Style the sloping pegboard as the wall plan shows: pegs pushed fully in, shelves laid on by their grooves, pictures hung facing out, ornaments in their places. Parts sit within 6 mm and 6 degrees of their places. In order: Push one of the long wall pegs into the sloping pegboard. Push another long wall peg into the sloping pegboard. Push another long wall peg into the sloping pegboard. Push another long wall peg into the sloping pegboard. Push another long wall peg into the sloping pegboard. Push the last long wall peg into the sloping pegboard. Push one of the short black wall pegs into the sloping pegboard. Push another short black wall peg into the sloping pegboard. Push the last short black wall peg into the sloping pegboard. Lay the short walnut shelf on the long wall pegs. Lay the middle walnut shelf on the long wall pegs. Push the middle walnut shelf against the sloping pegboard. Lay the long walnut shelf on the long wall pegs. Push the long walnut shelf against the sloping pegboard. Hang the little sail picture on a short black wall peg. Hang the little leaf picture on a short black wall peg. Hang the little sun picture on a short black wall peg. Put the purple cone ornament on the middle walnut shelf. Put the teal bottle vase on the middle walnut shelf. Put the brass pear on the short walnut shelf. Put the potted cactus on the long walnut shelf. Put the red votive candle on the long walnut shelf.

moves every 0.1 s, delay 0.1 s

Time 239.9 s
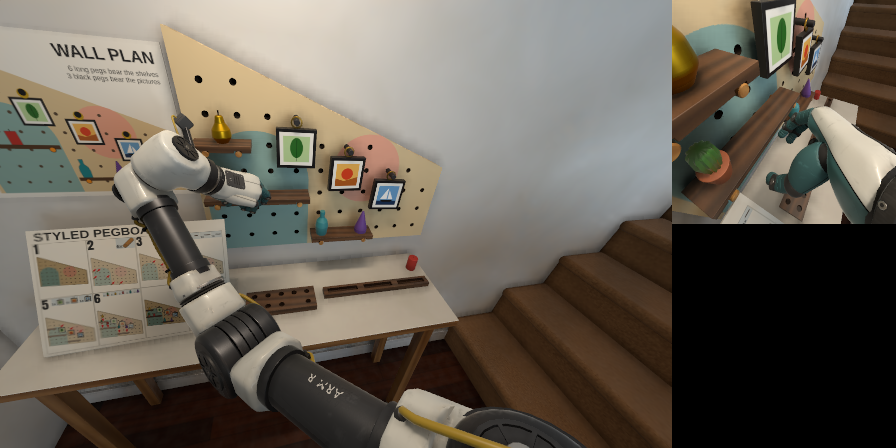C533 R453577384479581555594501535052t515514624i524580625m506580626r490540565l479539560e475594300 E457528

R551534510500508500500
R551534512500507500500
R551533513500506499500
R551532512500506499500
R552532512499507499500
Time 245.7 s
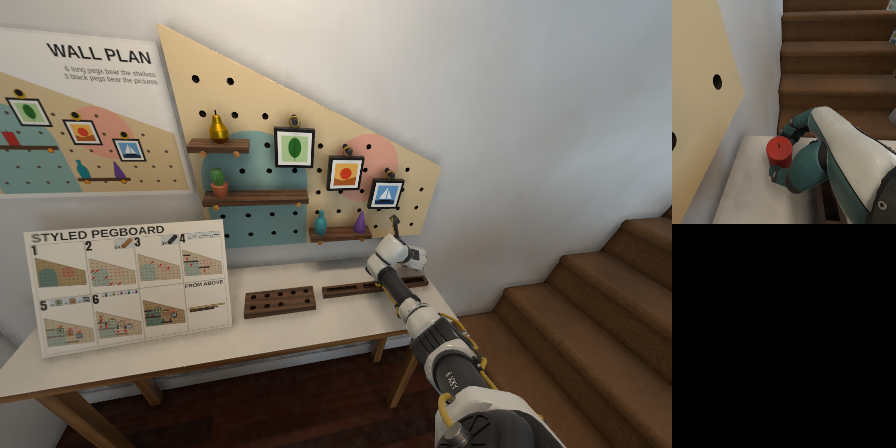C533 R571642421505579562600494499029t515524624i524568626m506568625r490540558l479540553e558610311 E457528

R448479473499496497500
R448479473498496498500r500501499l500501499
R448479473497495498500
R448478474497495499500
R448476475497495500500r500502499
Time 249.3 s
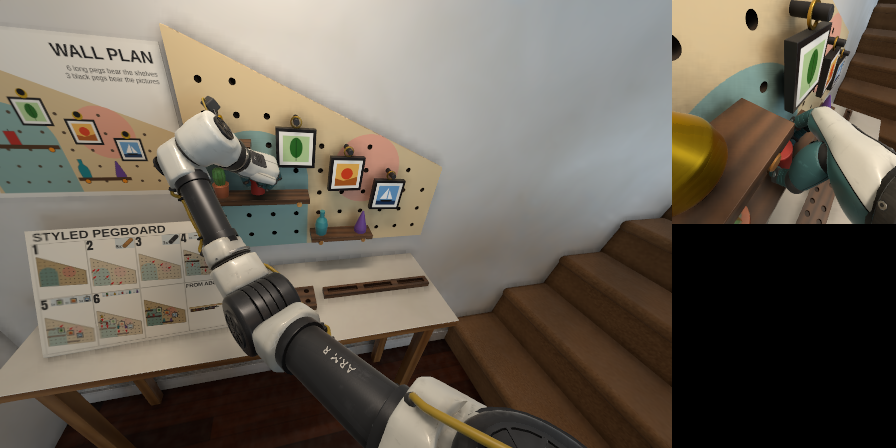C533 R452569401471580552589502546029t515524624i524567625m506568625r490543556l478542551e477580311 E457528

R500502499
hold
hold
hold
R500499498
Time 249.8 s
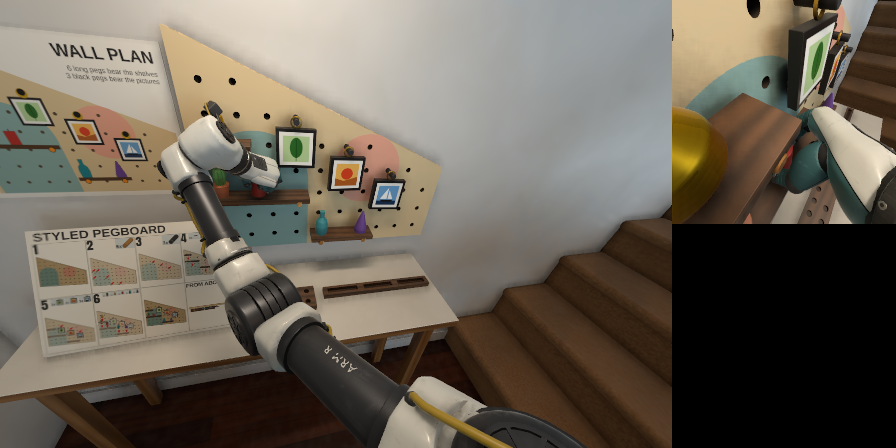C533 R452570401471580552589502546029t515524624i523567625m506568625r490543556l478542551e477581311 E457528

hold
Rt501510498i499495499m500495499
Rt500501500i500500501m500499500
Rt500498500i500502500m500502500
Rt500496500i500504500m500504500
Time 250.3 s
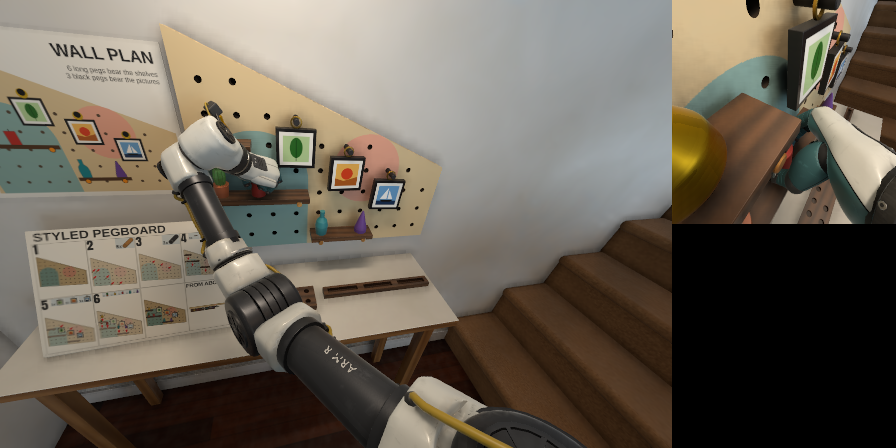C533 R452570401471580552589502546031t515522624i524568626m506569626r490543556l478542551e477581311 E457528

Rt500490500i500512500m500512500r500499502l500499501
Rt500490500i500511500r500497504l501498505
Rt500495500r500499505l501499504
Rr500499503l501498504
Rr500500502l500499504
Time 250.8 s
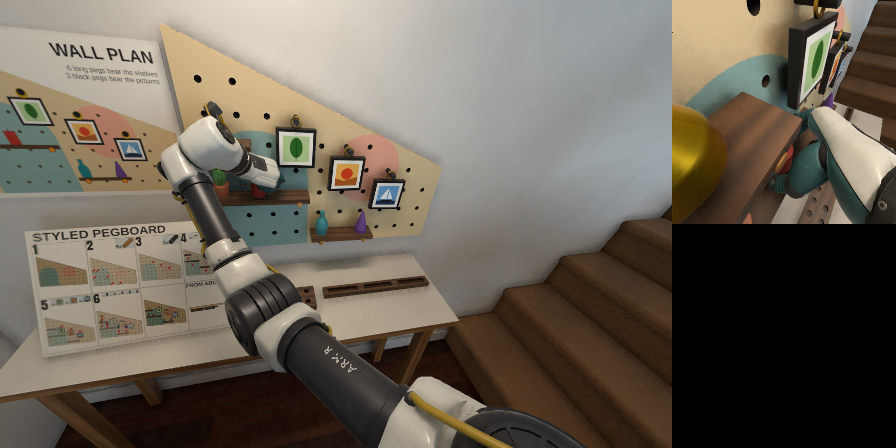C533 R452570401471580552589502546053t515512624i524580626m506581626r490541560l479540555e477581310 E457528

Rr500500502
R502496494m500499500r500500502l500501503
R507492485r500500502l501500502
R511489478r500500502
R512488475501500499500r500500502
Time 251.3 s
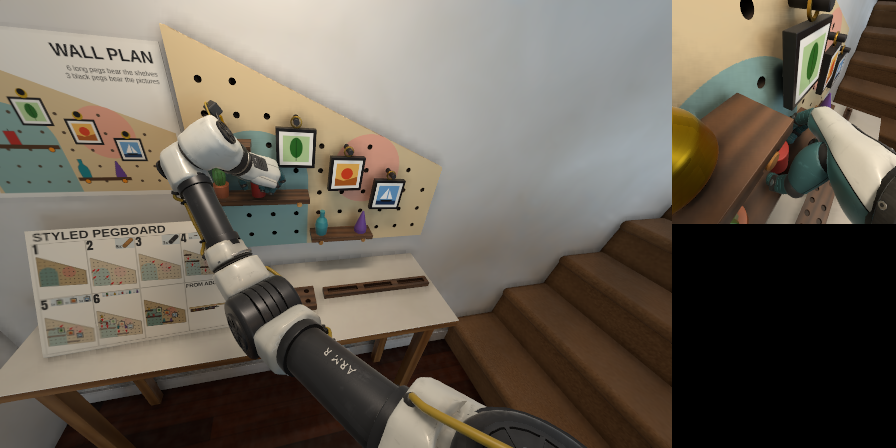C533 R454569397471580552589502546052t515513624i524581626m506580626r490541563l479539559e477584309 E457528

R513492476502503495500
R514497478504507488500r500499501
R517503479505511482500r500499501
R522507478506513478500
R525510477506514477500
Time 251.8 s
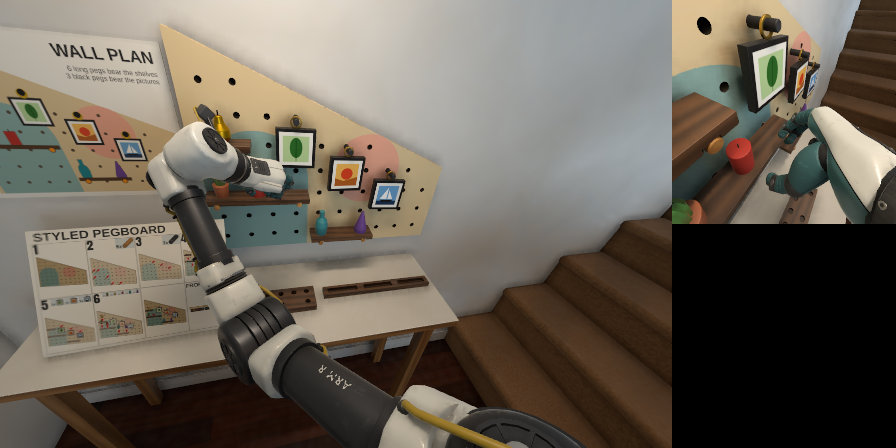C533 R463567386493580560592482535052t515513624i524581626m506580626r490540566l479539560e475593302 E457528

R526512476506515477500
R526513475506515476500
R526513475506515476500
R525512475506515477500
R524511476506514478500
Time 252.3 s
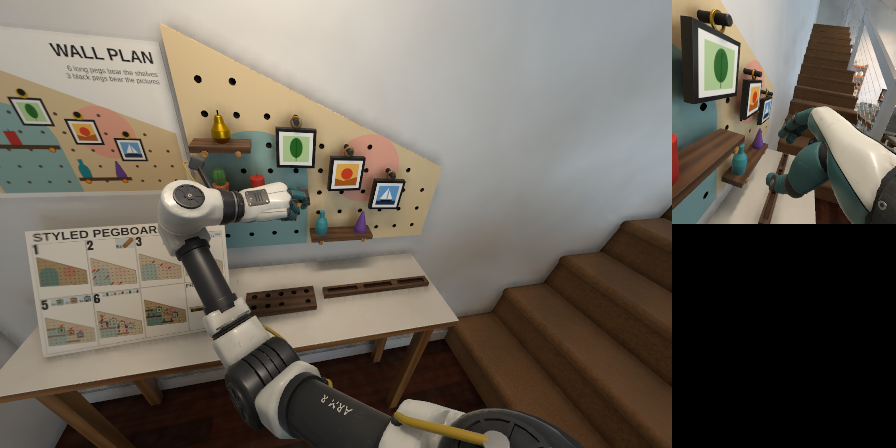C533 R480575372546564562579439505052t515513624i524581626m506580626r490540566l479539560e482608295 E457528

R520510479505511481500
R515507485503509486500
R509504490502506491500
hold
hold
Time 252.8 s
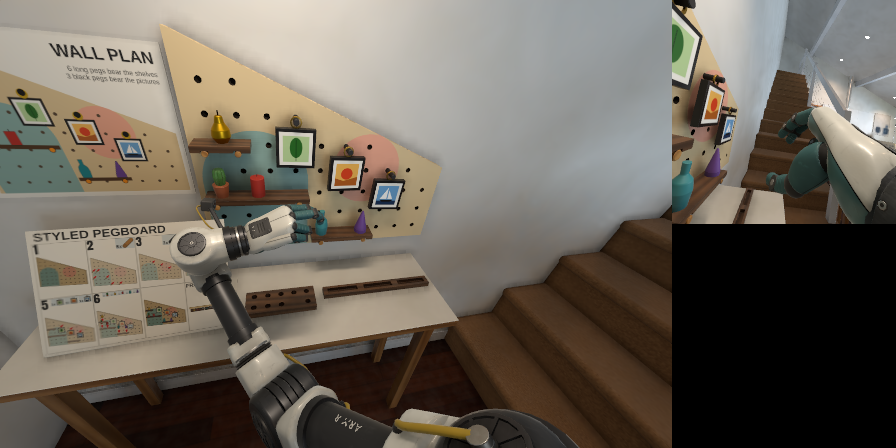C533 R488578366566548558563423492052t515513624i524581626m506580626r490540566l479539560e488616291 E457528

hold
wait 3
R501499499
hold
hold
hold
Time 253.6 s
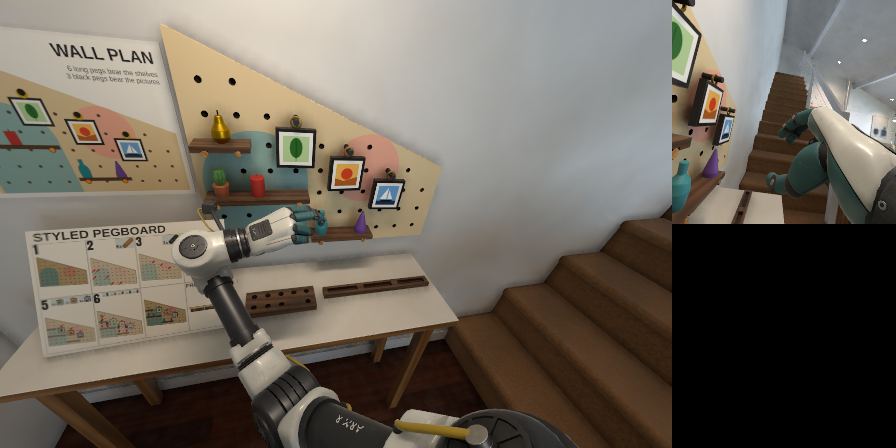C533 R488578366566548558563423492052t515513624i524581626m506580626r490540566l479539560e488616292 E457528

hold
hold
hold
hold
hold
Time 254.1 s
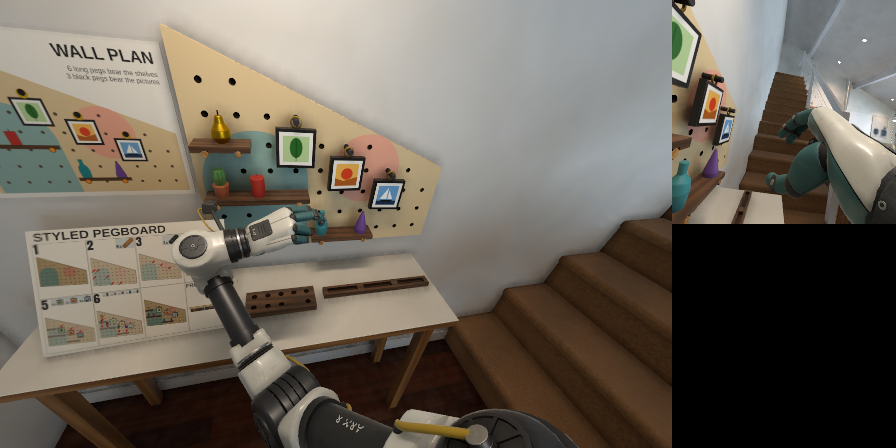C533 R488578366566548558563423492052t515513624i524581626m506580626r490540566l479539560e488616292 E457528

hold
hold
hold
hold
hold
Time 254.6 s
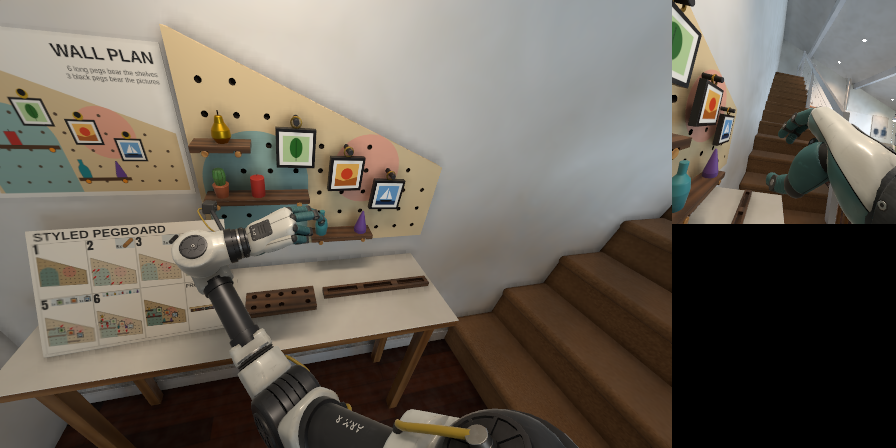C533 R488578366566548558563423492052t515513624i524581626m506580626r490540566l479539560e488616292 E457528

done
